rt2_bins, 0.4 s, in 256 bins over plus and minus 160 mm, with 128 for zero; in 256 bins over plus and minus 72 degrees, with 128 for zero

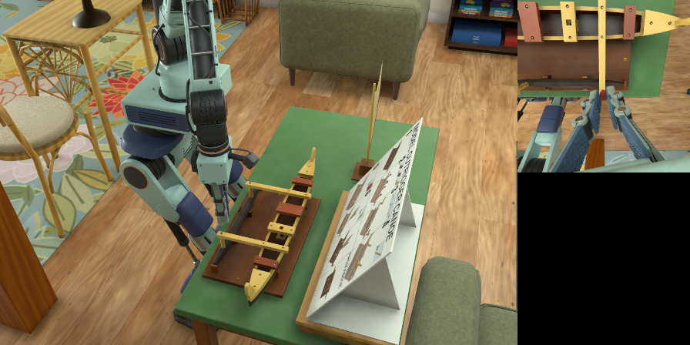R 297 -364 165, 1 -1 -100, 27 -96 1, 13. Base. Camera 720 -1133 1001, -30 71 -64, 94 35 -6

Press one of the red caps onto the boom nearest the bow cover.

0 122 131 110 128 128 128 254 128 128 128
